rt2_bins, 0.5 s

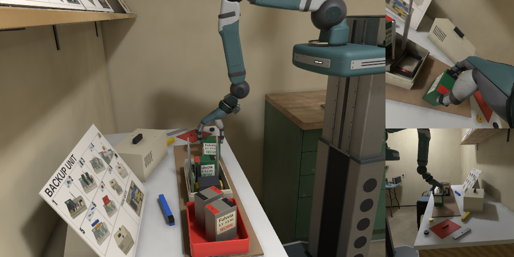R 460 -125 99, 2 5 -100, 92 -40 0, 64, tips 15 7 124, 21 85 125, 4 86 125. Camera 785 1007 587, -20 -92 -35, -97 23 -5

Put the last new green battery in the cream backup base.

0 142 149 176 128 127 141 124 128 128 128 128 128 128 128 128 128
